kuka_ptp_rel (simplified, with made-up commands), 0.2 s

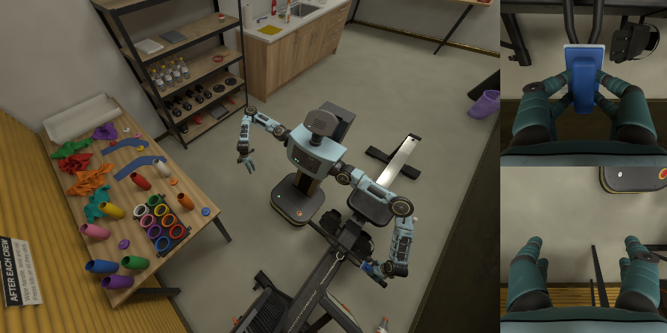R joints 57 94 -55 135 93 -90 -48, 328 -329 770, 0 0 -100, 0 100 0, 112, tips 19 -66 131, 19 66 131, -19 66 131, -19 -66 131. L joints 17 100 -62 72 118 -53 -34, 266 670 610, -1 0 -100, -100 0 1, 23, tips 19 20 130, 19 -19 131, -19 -19 131, -19 20 131. Torso joints 490. Base. Camera 789 264 1869, -36 -43 -83, -71 70 -5

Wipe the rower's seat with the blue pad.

L: PTP_REL {A1 2.15, A2 -6.92, A3 3.48, A4 -14.41, A5 -2.01, A6 -6.65, A7 -7.30}
L: GRIP(7.8)
